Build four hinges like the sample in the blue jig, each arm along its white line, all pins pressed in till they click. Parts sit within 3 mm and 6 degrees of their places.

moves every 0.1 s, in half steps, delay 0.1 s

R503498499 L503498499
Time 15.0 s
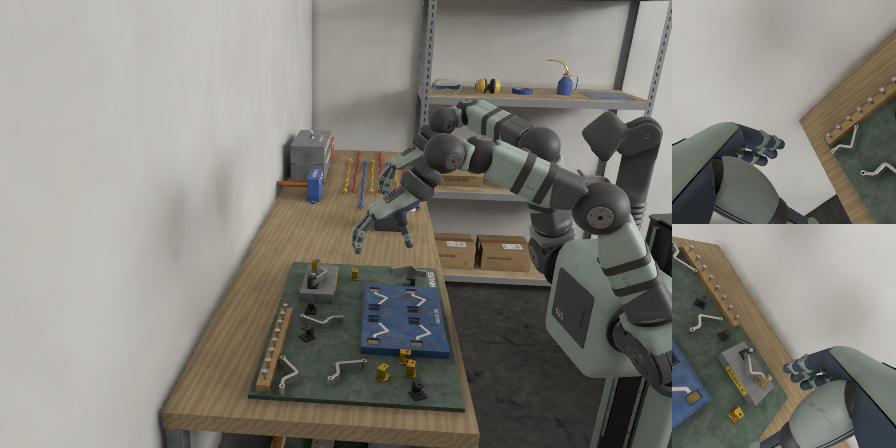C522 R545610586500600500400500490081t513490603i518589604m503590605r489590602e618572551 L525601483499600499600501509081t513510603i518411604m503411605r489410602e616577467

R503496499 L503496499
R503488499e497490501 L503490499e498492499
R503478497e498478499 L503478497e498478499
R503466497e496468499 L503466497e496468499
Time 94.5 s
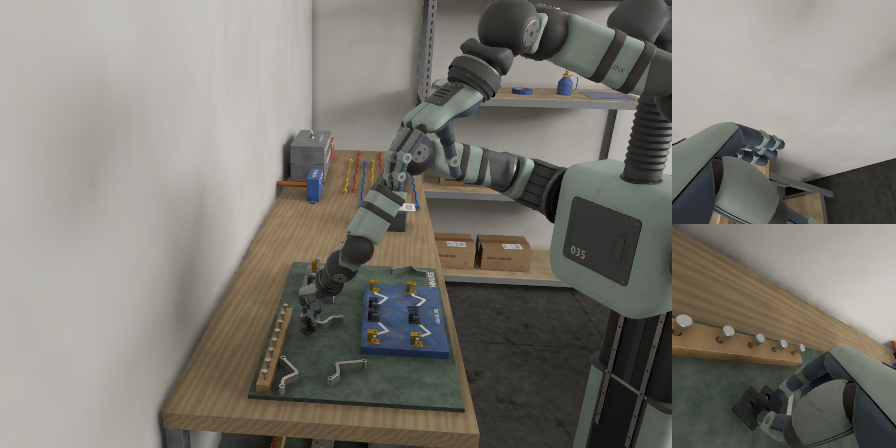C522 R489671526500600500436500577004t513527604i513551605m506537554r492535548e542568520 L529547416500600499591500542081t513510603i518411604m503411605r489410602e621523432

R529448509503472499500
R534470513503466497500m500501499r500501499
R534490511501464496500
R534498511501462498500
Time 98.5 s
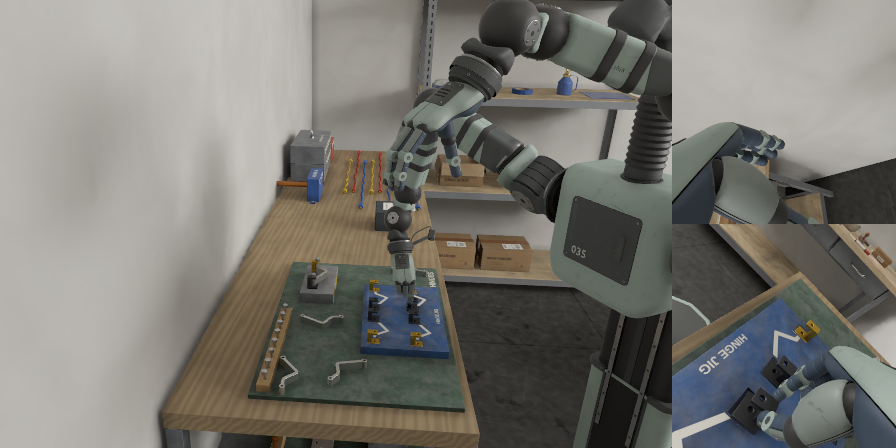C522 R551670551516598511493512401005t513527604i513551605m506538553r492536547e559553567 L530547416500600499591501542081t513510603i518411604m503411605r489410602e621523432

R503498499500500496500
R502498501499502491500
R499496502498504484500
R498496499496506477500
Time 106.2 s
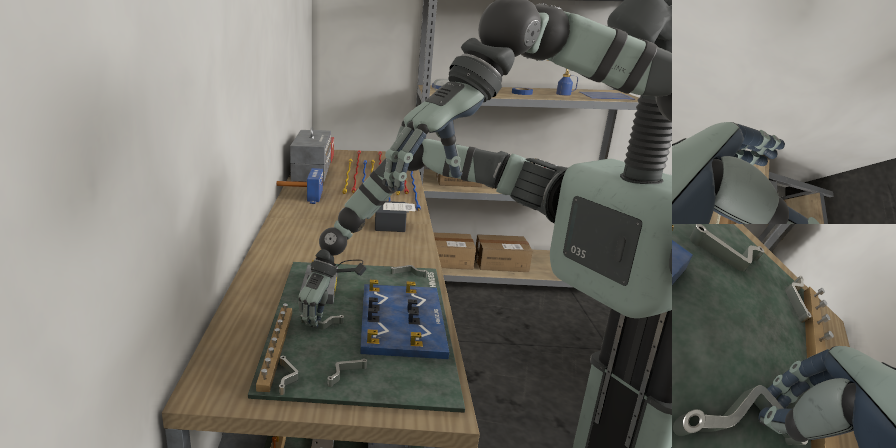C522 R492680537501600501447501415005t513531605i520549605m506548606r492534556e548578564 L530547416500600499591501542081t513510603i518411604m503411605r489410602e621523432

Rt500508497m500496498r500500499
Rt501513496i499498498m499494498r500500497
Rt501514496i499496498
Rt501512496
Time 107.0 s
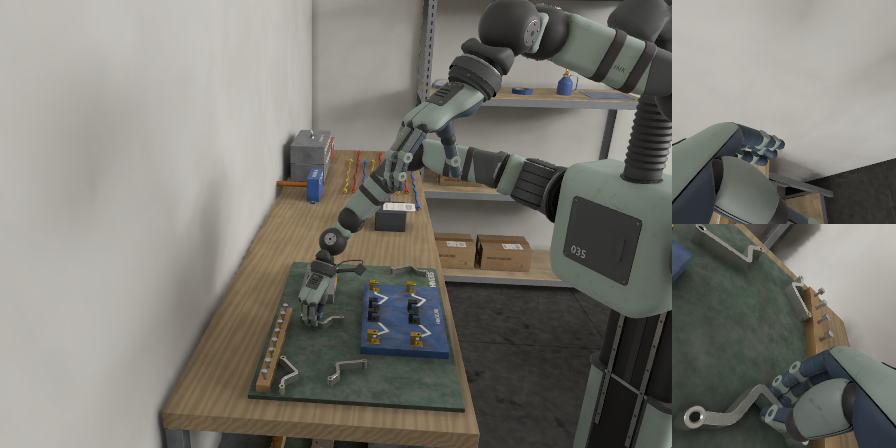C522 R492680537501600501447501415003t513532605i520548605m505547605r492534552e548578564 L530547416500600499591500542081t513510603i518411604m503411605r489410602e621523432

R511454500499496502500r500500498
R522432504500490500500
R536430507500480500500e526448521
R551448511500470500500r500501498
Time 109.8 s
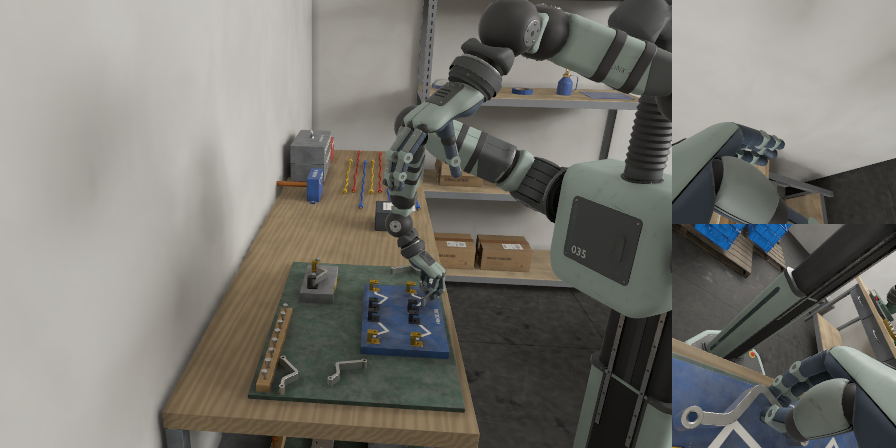C522 R565672559501600500583499444003t513532605i520548605m506547605r492536547e546560546 L530547416500600499591500542081t513510603i518411604m503411605r489410602e621523432

R503510499
hold
hold
hold
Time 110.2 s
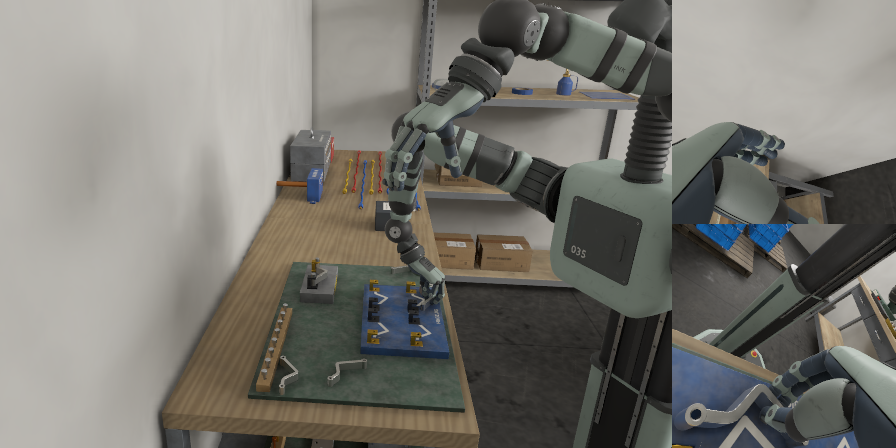C522 R565675559501600500583499444003t513532605i520548605m506547605r492536547e545563547 L530547416500600499591501542081t513510603i518411604m503411605r489410602e621523432

hold
R496498499
R492498499500498500500
R487498499
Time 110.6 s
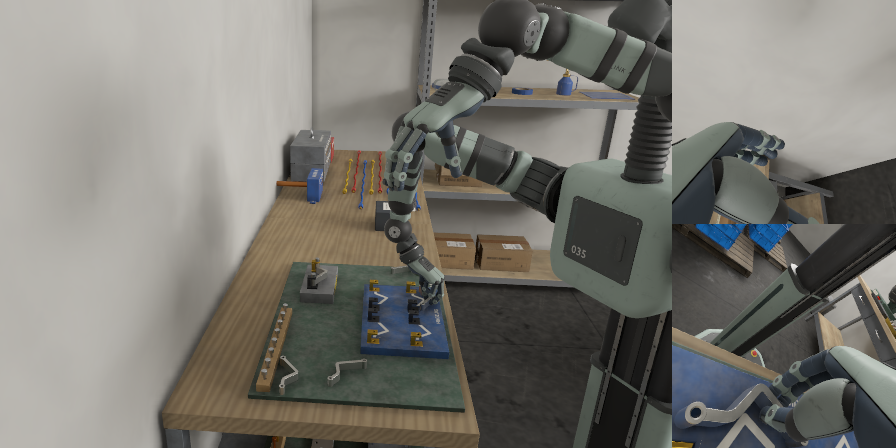C522 R564675559501600500583499444003t513532605i520548605m506547605r492536547e545563547 L530547416500600499591501542081t513510603i518411604m503411605r489410602e621523432

R485498501502498501500
R485498501502498501500
R487498501
R489500502
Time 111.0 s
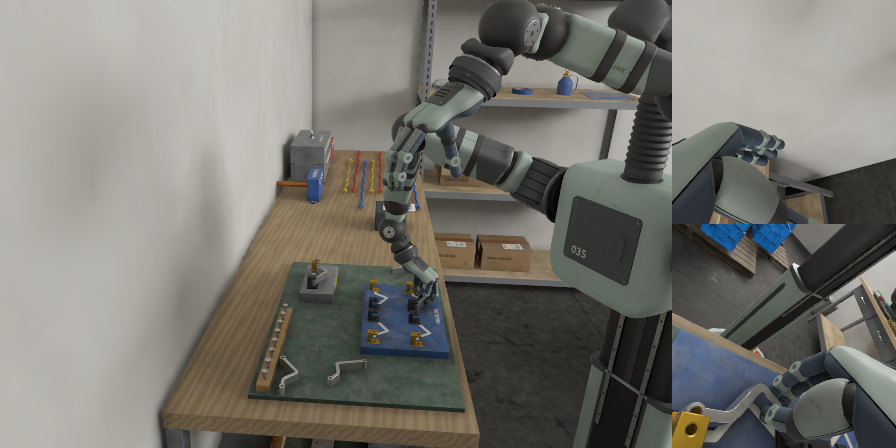C522 R561675559501600501584500445003t513532605i520548605m506547605r492536547e545563547 L530547416500600499591500542081t513510603i518411604m503411605r489410602e621523432

R491500501t500508498i499496499m500496499
R496498499t500503499i500499499m500499499
R501496498t500499500i500501500m500500499
Rm500500499
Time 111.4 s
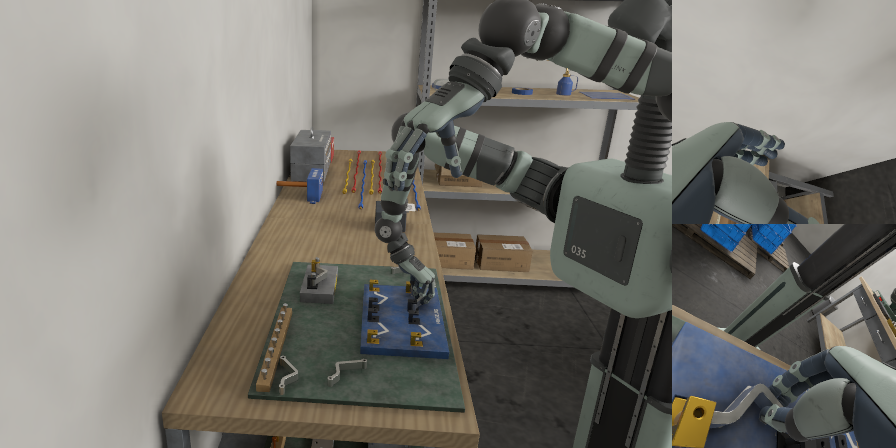C522 R559675559501600500584500445005t513531605i520549605m506548605r492536547e545563547 L530547416500600499591501542081t513510603i518411604m503411605r489410602e621523432

Rt500499500i500501500m500501500
Rt500499500i500501500
Rt500497500i500503500m500503500
Rt500494500i500506500m500506500r500499502
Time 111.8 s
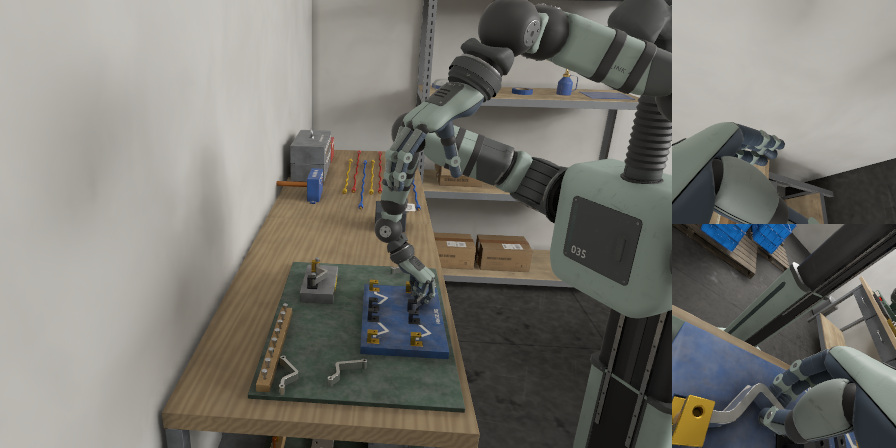C522 R559675559501600501584500445007t513530605i520550605m506549606r492536547e545563547 L530547416500600499591500542081t513510603i518411604m503411605r489410602e621523432

Ri500505500r500499504
Ri500502500r500499504
Rm499501500r500499505
R503496499t500499500r500499504
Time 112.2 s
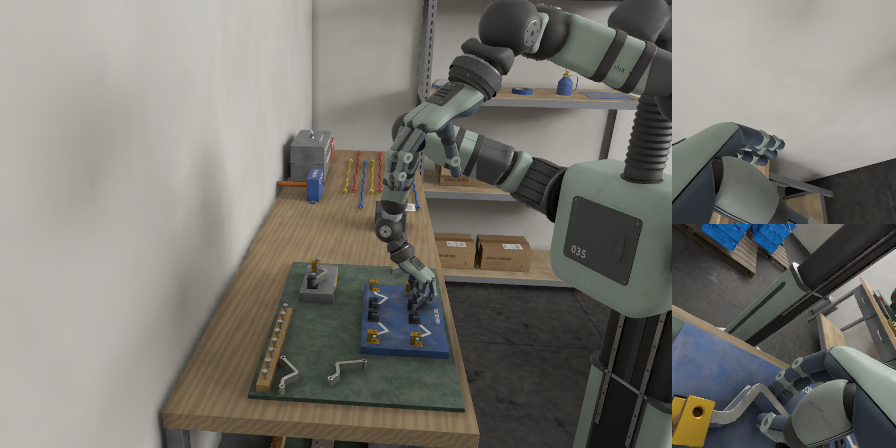C522 R559675559501600501584500445018t513525605i520555605m506555605r492535551e545563547 L530547416500600499591500542081t513510603i518411604m503411605r489410602e621523432

R503486499t500498500i500501500m500501500r500499504
R503474503m500501500r500500502
R502462516500506500500
R502460533500512500500
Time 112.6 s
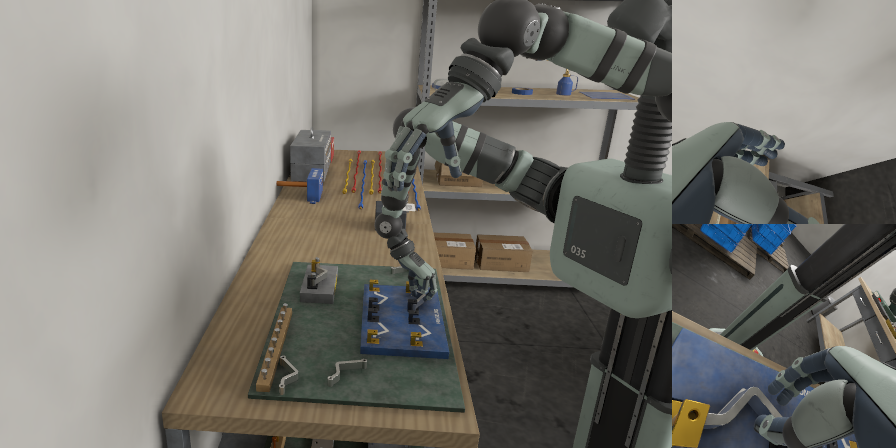C522 R559670561501600501583500444020t513523605i520556605m505556605r492534555e547559547 L530547416500600499591500542081t513510603i518411604m503411605r489410602e621523432

R499474558500520500500
R498490578500526500500
R497498591500530500500
R497498597499532502500
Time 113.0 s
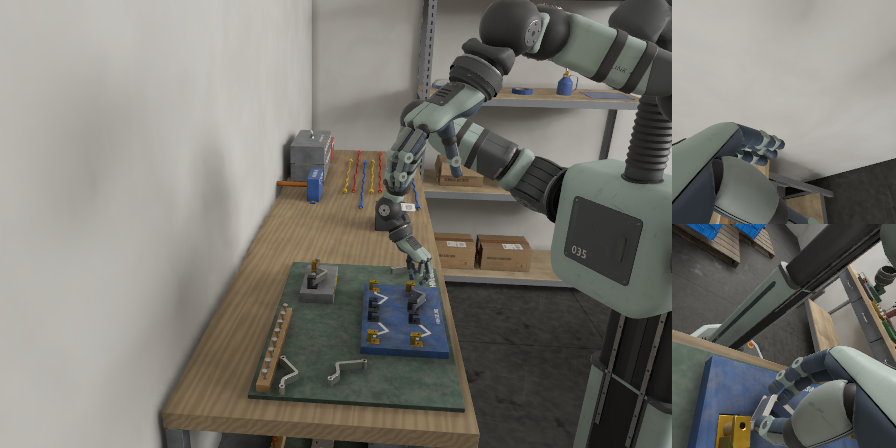C522 R558666574501600500573500432021t513523605i520556605m505556606r492534555e550558557 L530547416500600499591501542081t513510603i518411604m503411605r489410602e621523432

R498498595501534503500
R499500594502534501500
R499502594502532501500
R497506593502532501500
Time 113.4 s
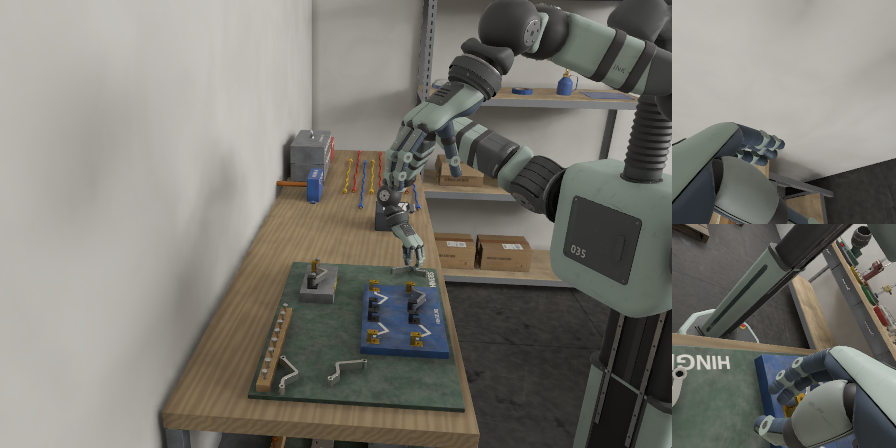C522 R556667598500600501551500414021t513523605i520556605m505556605r492534555e565565581 L530547416500600499591500542081t513510603i518411604m503411605r489410602e621523432

R496520584501530503500
R498532568499524502500
R501530543500514500500
R502520522502508501500
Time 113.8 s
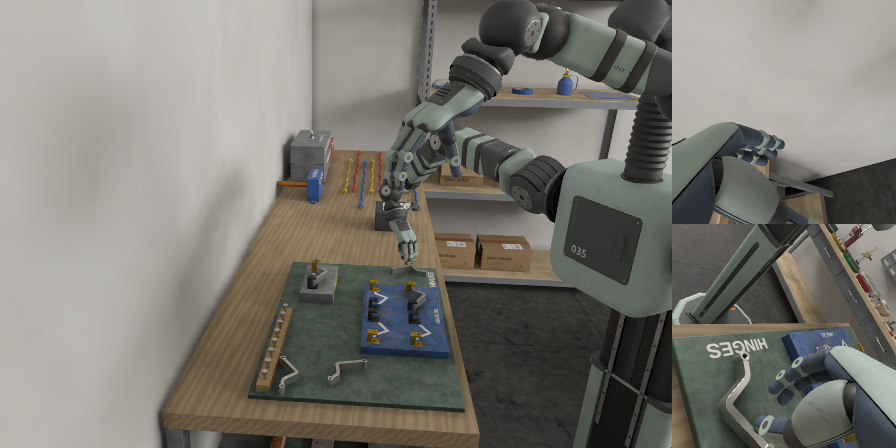C522 R556672612500600500536500407021t513523605i520556605m505556605r492534555e575577592 L530547416500600499591501542081t513510603i518411604m503411605r489410602e621523432

R502508507
hold
hold
hold
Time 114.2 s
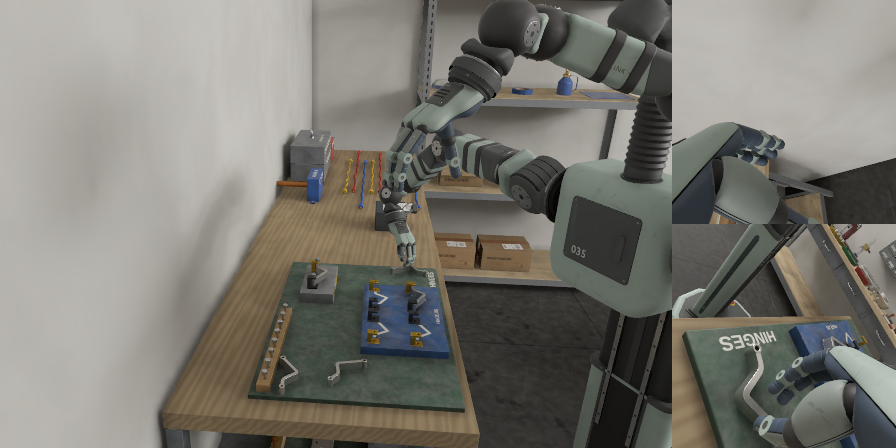C522 R555674614500600501534501406021t513523605i520556605m505556605r492534555e577581594 L530547416500600499591500542081t513510603i518411604m503411605r489410602e620523431

hold
hold
hold
R503496499
hold
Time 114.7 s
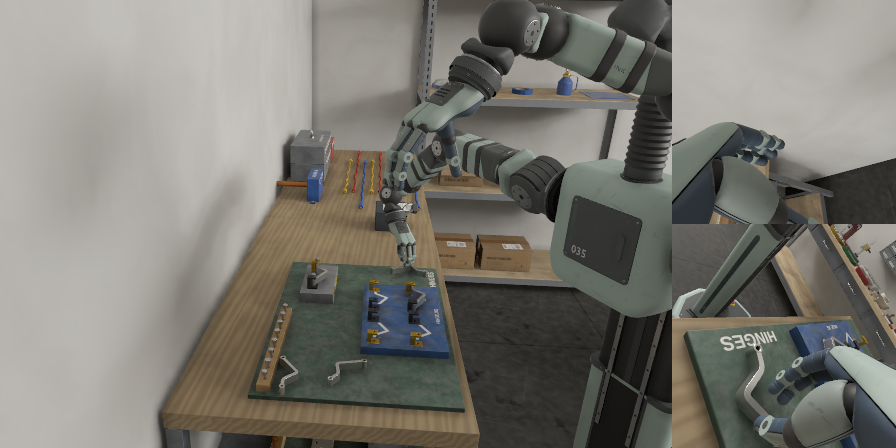C522 R555674614500600501534501406021t513523605i520556605m505556605r492534555e577581594 L530547416500600499591501542081t513510603i518411604m503411605r489410602e621523432

hold
hold
R503502499
R503508499
R504518500
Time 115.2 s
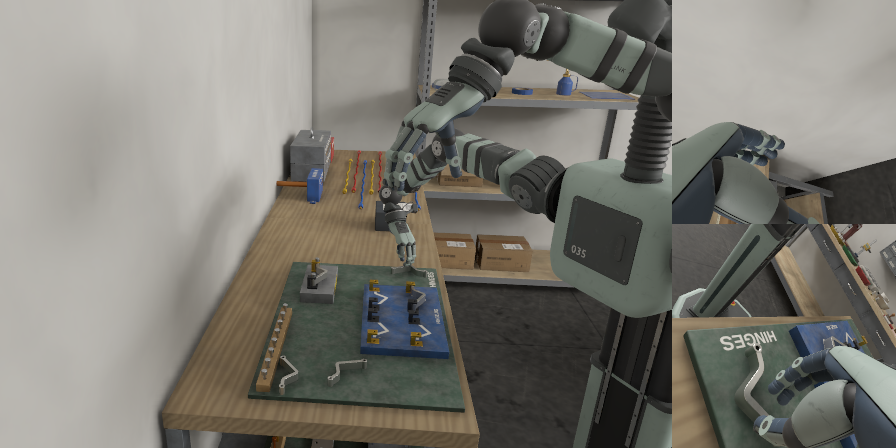C522 R555674614500600501534501406021t513523605i520556605m505556605r492534555e577582594 L530547416500600499591500542081t513510603i518411604m503411605r489410602e621523432

R504524500t500503500i500499500m500498500
R504520501t500506500i500495500m500494500
R502510501500498500500t500506500
Rt500506500i500495500m500494500
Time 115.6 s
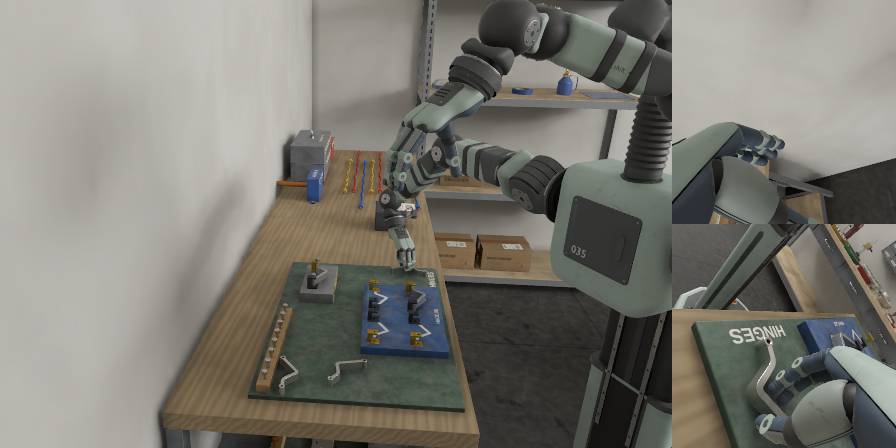C522 R555679615500600501534501406014t513526605i520553605m505552606r492534555e577586594 L530547416500600499591500542081t513510603i518411604m503411605r489410602e621523432

R503498497t500506500i500495500m500494500
Rt500506500i500495500m500494500
Rt500506499i500495500m500499499
Rt500503499i500498500m500497499
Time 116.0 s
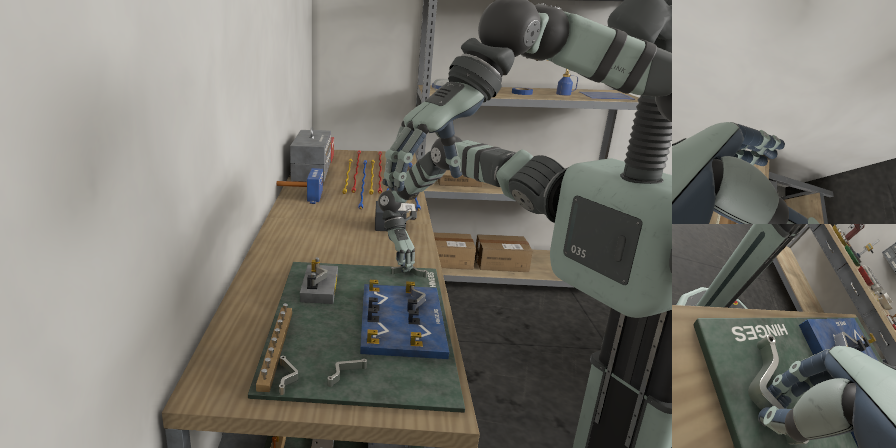C522 R555679614500600501535501406004t513531605i520548606m505548607r492534555e576586594 L530547416500600499591500542081t513510603i518411604m503411605r489410602e621523432

Rt500507498i499498499m500495498
R504498500t501511496i498496498m499493497r500500498
Rt501512496i499495498
Rt501513496i499495498m499493497r500500497
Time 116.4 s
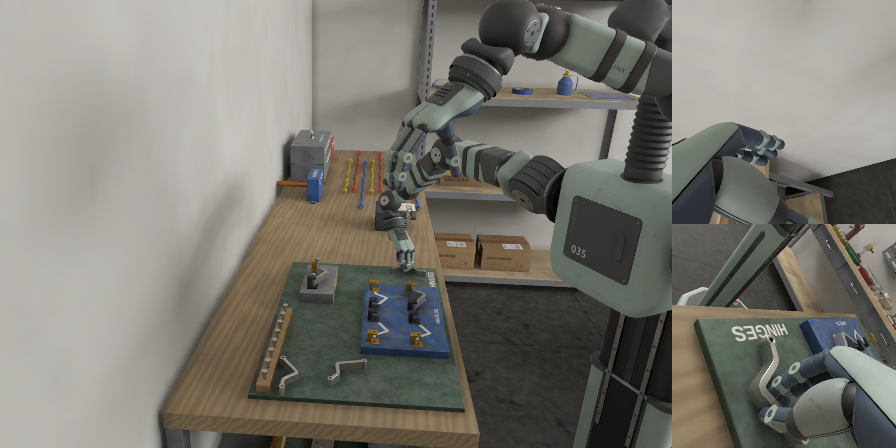C522 R555680615500600501535501406003t513532605i520547605m505547606r492534554e576586594 L530547416500600499591501542081t513510603i518411604m503411605r489410602e620523432

hold
Rr500500498
hold
R503496497r500500498
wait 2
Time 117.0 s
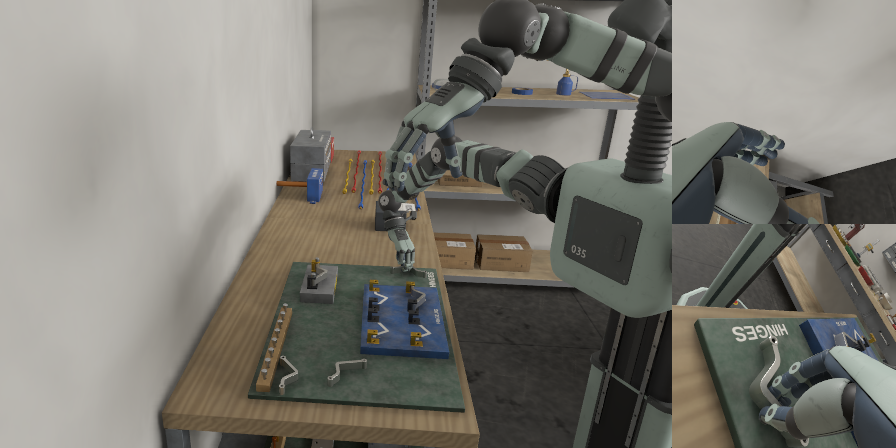C522 R555680614500600501535501406003t513532605i520547605m505547606r492534551e576586594 L530547416500600499591500542081t513510603i518411604m503411605r489410602e620523432

Rr500501498
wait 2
R503482497r500501498
R502464494
R498440482499506502500
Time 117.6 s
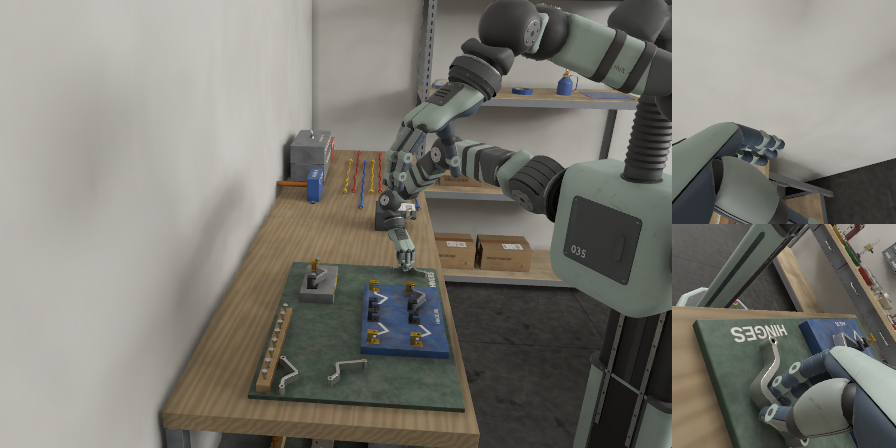C522 R555678614500600501535501406003t513532605i520548605m505547606r492535548e576585594 L530547416500600499591500542081t513510603i518411604m503411605r489410602e621523432

R498426467500516500500
R495440447500526500500
R490462432500532500500e486446480
R486482424498536499500e478462474
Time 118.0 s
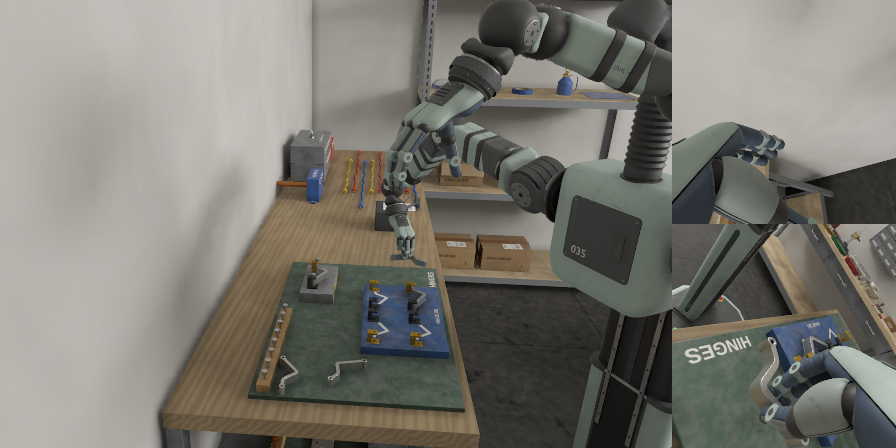C522 R554666607500600501524501403003t513532605i520548605m505547606r492536547e576570591 L530547416500600499591501542081t513510603i518411604m503411605r489410602e621523432

R485494421498538499500e477466472
R485498421500538500500e479466471
R485496421499538502500e483466472
R486496420499538502500t500512496i499494498r500501500e480470469
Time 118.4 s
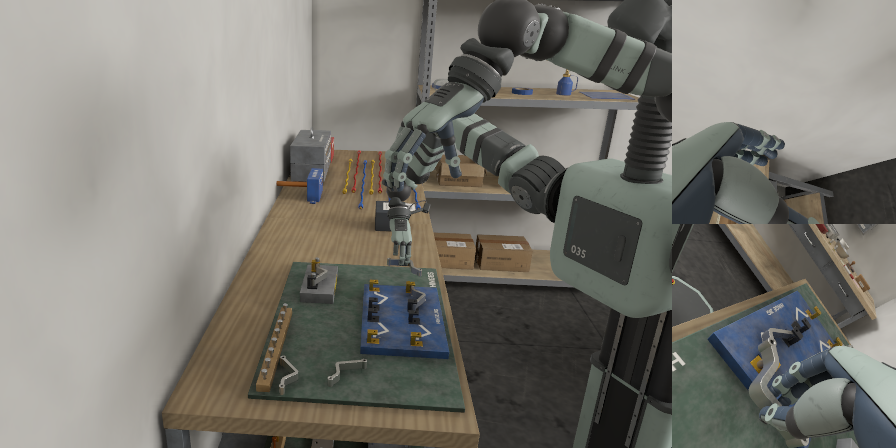C522 R550664591500600501495501400003t513532605i520548605m505547606r492536547e570561585 L529547416500600499591500542081t513510603i518411604m503411605r489410602e620523432

R488498420500538500500e480476469
R487498422498538499500
R485496421498538499500
R483496421500538500500
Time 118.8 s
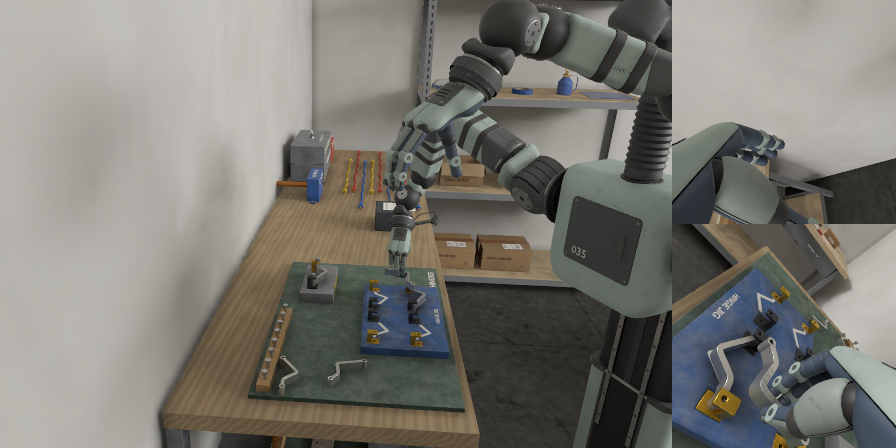C522 R547664573500600501466501406003t513532605i520548605m505547606r492537547e567555578 L530547416500600499591501542081t513510603i518411604m503411605r489410602e621523432

R484498423500536500500
R486498420499538502500
R486496420499538502500
R485496421500538500500
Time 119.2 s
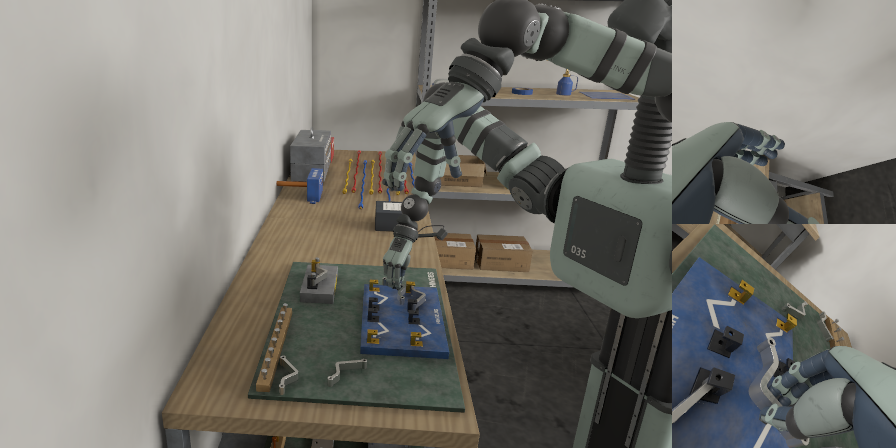C522 R542664554500600500438500422003t513532605i520548605m505547606r492537547e565550572 L530547416500600499591500542081t513510603i518411604m503411605r489410602e620523432

R484498423500538500500
R486504424500536500500
R488510431500534500500
R491520451502524501500
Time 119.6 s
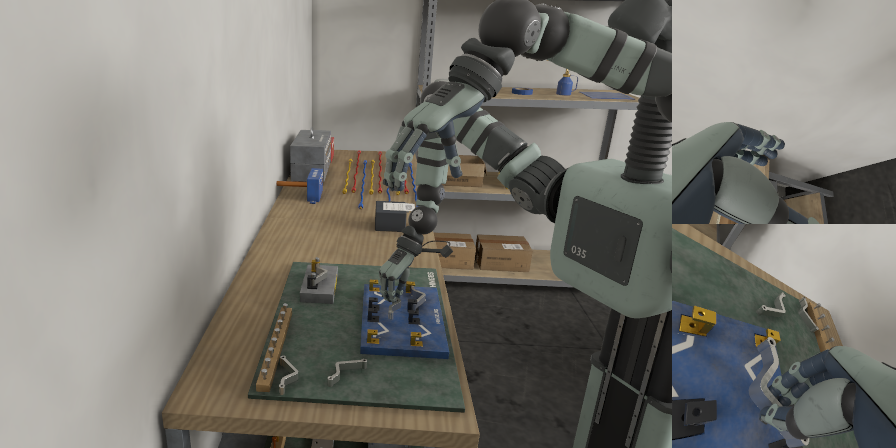C522 R539664539501600500420501439003t513532605i520548605m505547606r492537547e562550569 L530547416500600499591501542081t513510603i518411604m503411605r489410602e620523432

R493528467499516502500
R497534486499508502500
R501532496
R502524501
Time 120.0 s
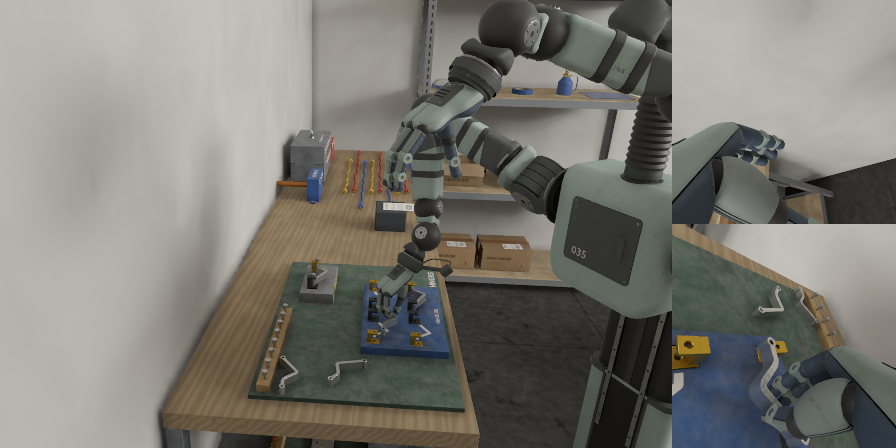C522 R538671531501600500413501451003t513532605i520548605m505547606r492537547e557557568 L530547416500600499591500542081t513510603i518411604m503411605r489410602e621523432

R503514499
R503506499
R503500499
hold
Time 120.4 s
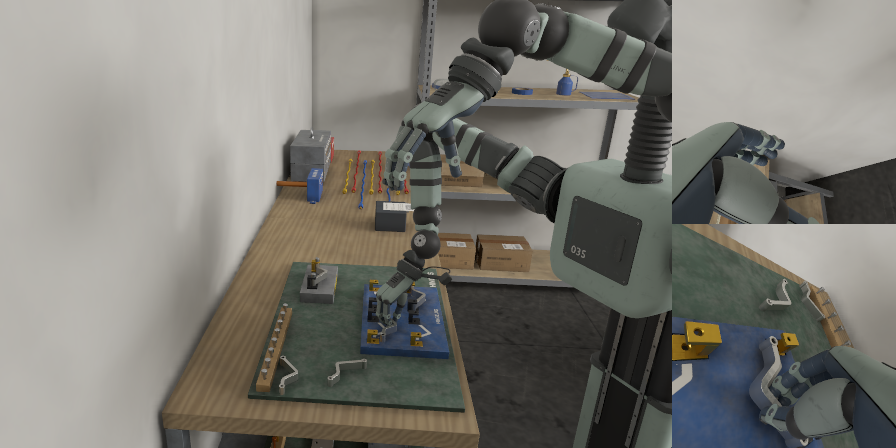C522 R537675531500600500413501451003t513532605i520548605m505547606r492537547e556562570 L530547416500600499591501542081t513510603i518411604m503411605r489410602e621523432

hold
hold
hold
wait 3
R497498501
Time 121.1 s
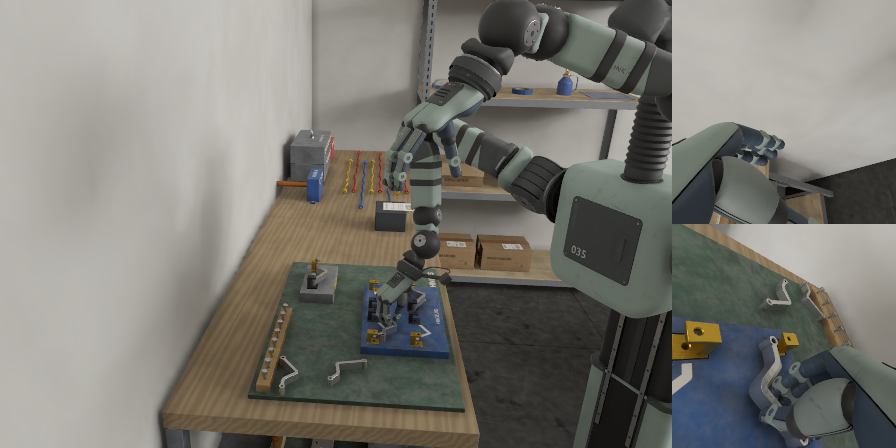C522 R537675531500600500413500450003t513532605i520548605m505547606r492537547e556562570 L530547416500600499591500542081t513510603i518411604m503411605r489410602e621523432

R491498501
R485498501500502500500
R483498500
R485498501
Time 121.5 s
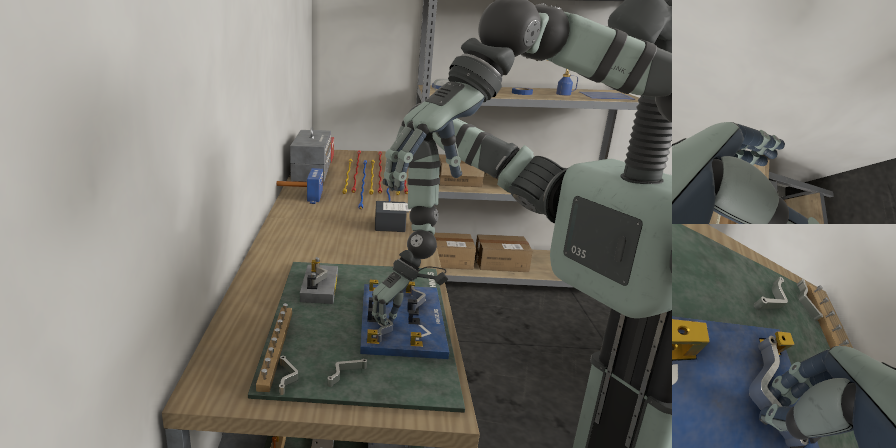C522 R535675532501600500413501451003t513532605i520548605m505547606r492537547e555562569 L530547416500600499591501542081t513510603i518411604m503411605r489410602e621523432

R489498500t499509497i499496499m500495498
Rt500503499i500498499m500498499
Rt500499500i500501500m500501500
hold
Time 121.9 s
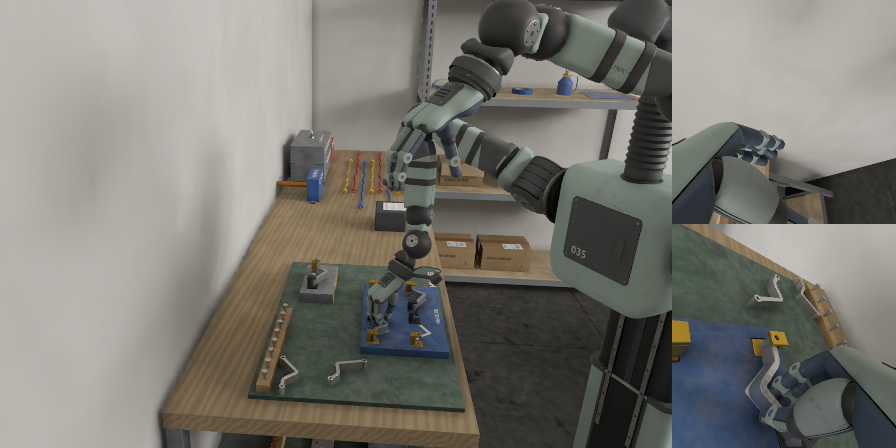C522 R532675532501600500413500451004t513531605i520548605m505547606r492537547e555561567 L530547416500600499591500542081t513510603i518411604m503411605r489410602e621523432

Ri500501500m500501500
R503496499t500499500i500501500m500501500
Rt500497500i500503500m500503500
Rt500493499i500506500m500506499r500499502
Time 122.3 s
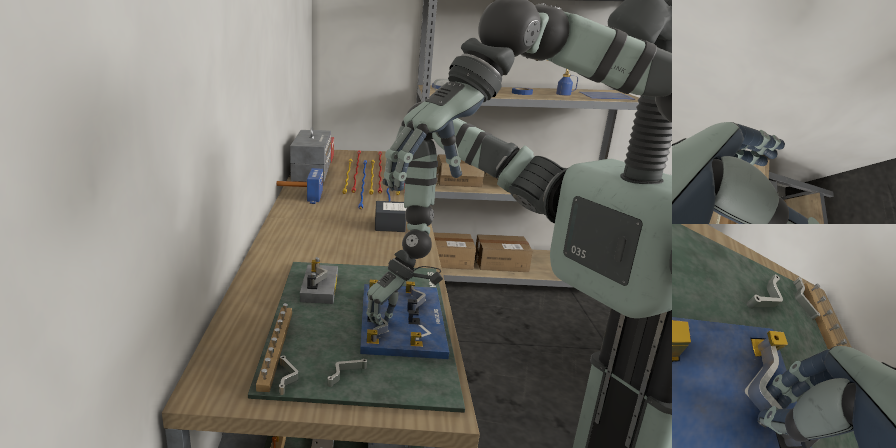C522 R532674532500600500413500451007t513530605i520549606m505549607r492537547e555561567 L530547416500600499591501542081t513510603i518411604m503411605r489410602e621523432

Ri500506500m500506499r500498505
Rt500496499i500504500m500504499r500498505
Ri500501500r500498505
Rr500499504
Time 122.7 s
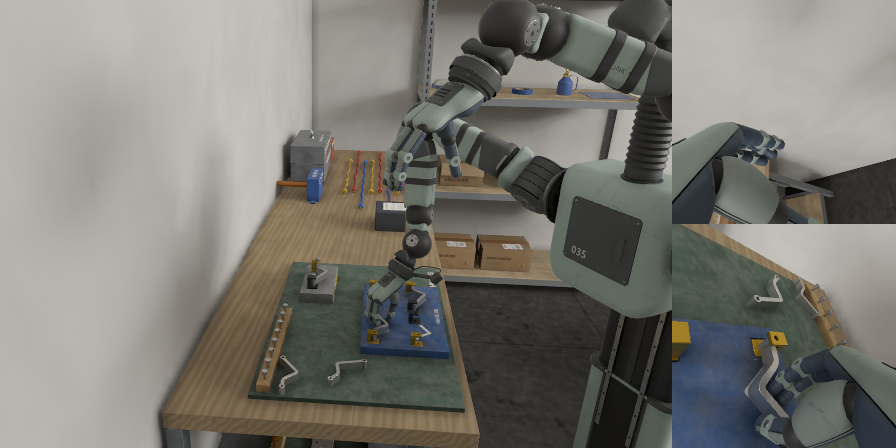C522 R532674532501600500413501451019t512524604i520555606m505555605r492534551e555561567 L530547416500600499591500542081t513510603i518411604m503411605r489410602e621523432

R503484499
R503470499500498500500t500499500r500500502
R500456494500494500500
R498450489500490500500
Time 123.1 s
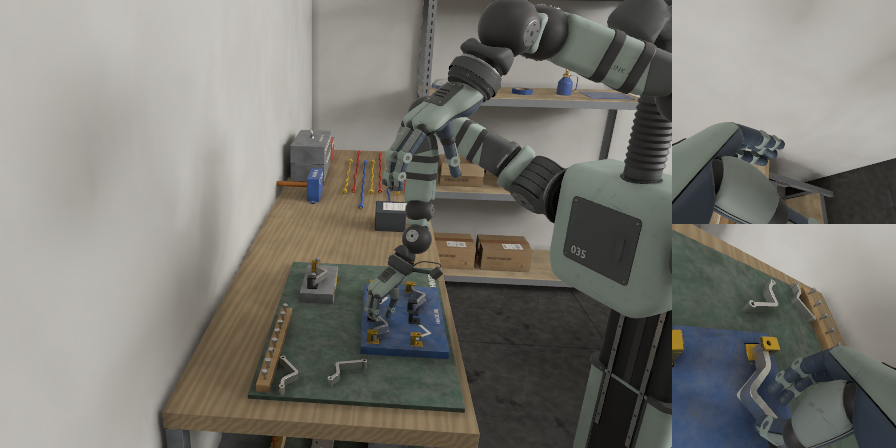C522 R532670531501600500413501450019t513523604i520555605m505555605r492534555e556557566 L530547416500600499591500542081t513510603i518411604m503411605r489410602e621523432

R491464479500482500500e510468485
R485484471500472500500
R481496467500466500500
R479498464500464500500
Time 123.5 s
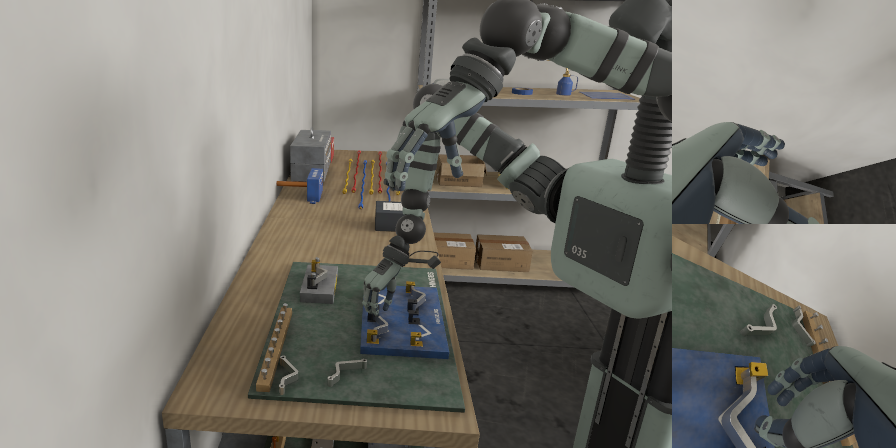C522 R529664526501600500423501436020t512523604i520555605m505555605r492534555e558550563 L530547416500600499591501542081t513510603i518411604m503411605r489410602e621523432

R478498464500464500500
R478498462500464500500
R481498461499464502500
R482496463499464502500
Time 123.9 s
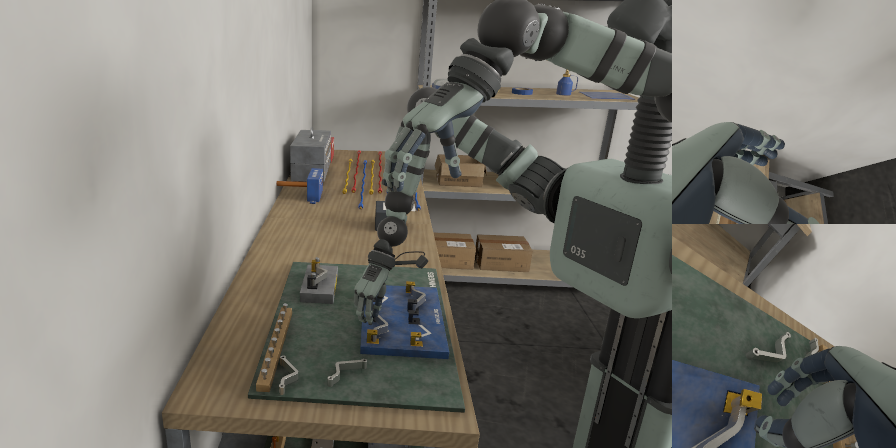C522 R524665518501600500443501418020t512523604i520555605m505555605r492534555e554551558 L529547416500600499591500542081t513510603i518411604m503411605r489410602e621523432

R480496462500464500500
R478498462500464500500
R478498462500464500500
R480498462500464500500
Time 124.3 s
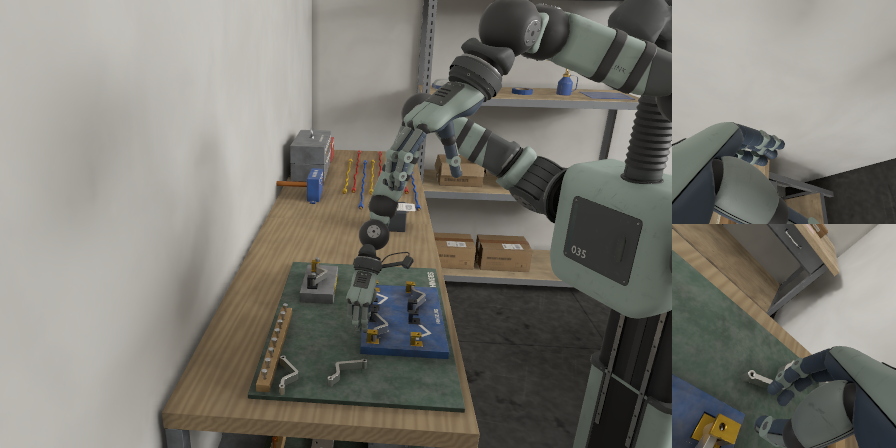C522 R518664509501600500472501404020t512523604i520555605m505555605r492534555e549554549 L530547416500600499591501542081t513510603i518411604m503411605r489410602e621523432

R480496462499464502500
R480498462499464502500
R479504464502464501500
R481514467500466500500
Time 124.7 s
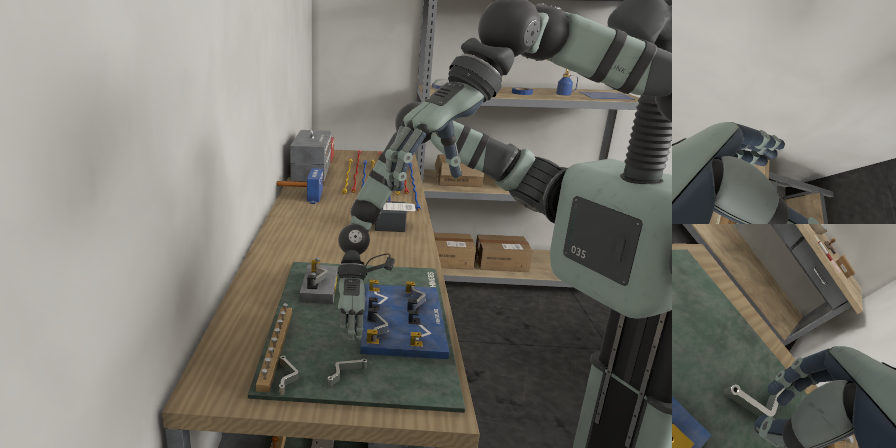C522 R513665501500600501499501400020t512523604i520555605m505555605r492534555e545559541 L530547416500600499591501542081t513510603i518411604m503411605r489410602e621523432

R485530471500474500500
R489542479500482500500
R495538490499490502500
R501526496499496502500
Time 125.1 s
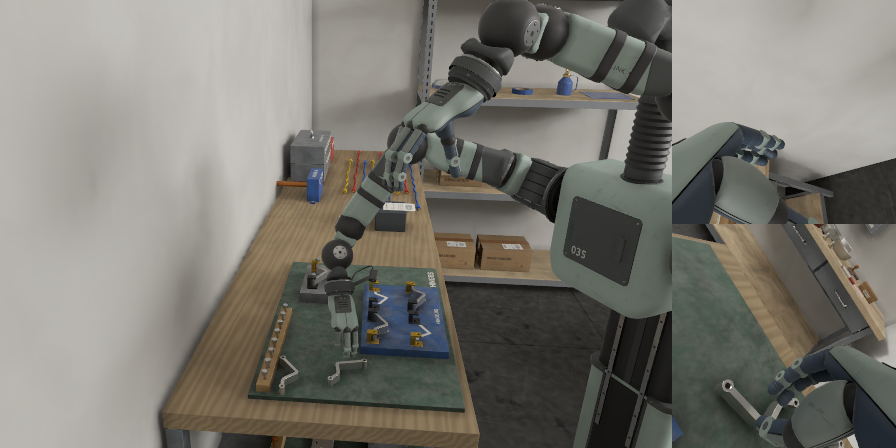C522 R510672496501600501514501401020t512523604i520555605m505555605r492534555e542567537 L529547416500600499591500542081t513510603i518411604m503411605r489410602e621523432

hold
R504502500
hold
hold
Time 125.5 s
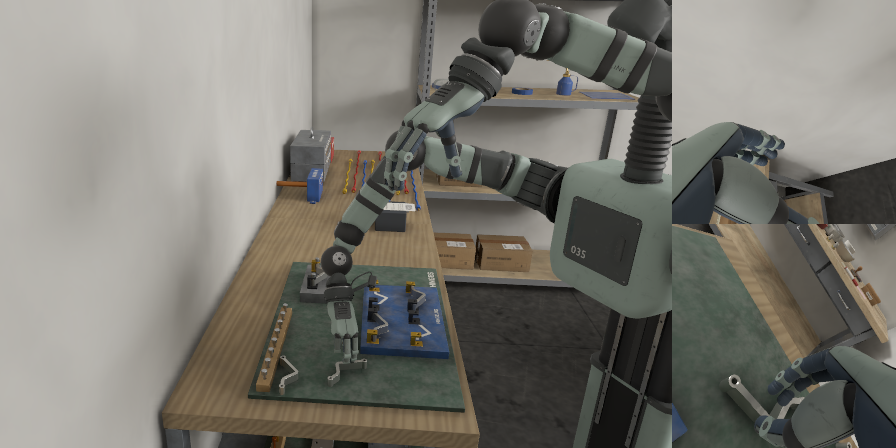C522 R511675496500600500515500401020t512523604i520555605m505555605r492534555e541570536 L530547416500600499591501542081t513510603i518411604m503411605r489410602e621523432

R502502501
R502508501
R503516499
R503522499t500501500i500498500m500498500
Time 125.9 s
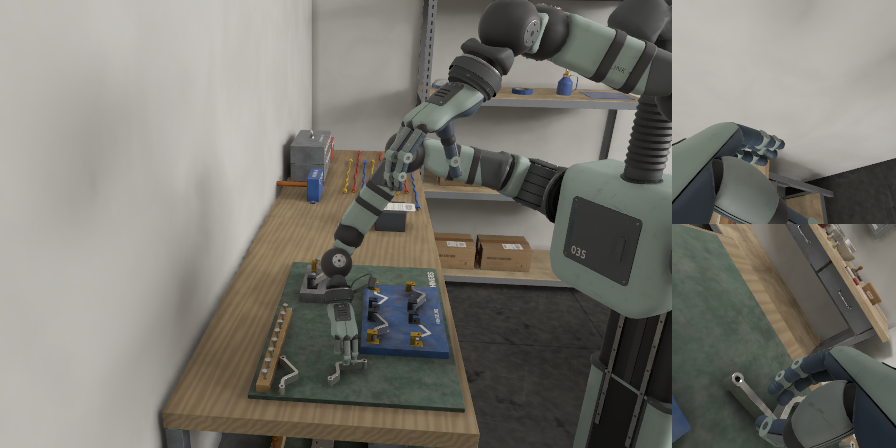C522 R510677496500600500515500401020t512523604i520555605m505555605r492534555e541572536 L530547416500600499591500542081t513510603i518411604m503411605r489410602e621523432

R503520499t500504500i500494500m500495500
R503512499500500500500
R503504499t500504500i500494500m500495500
R503500499t500504500i500494500m500495500
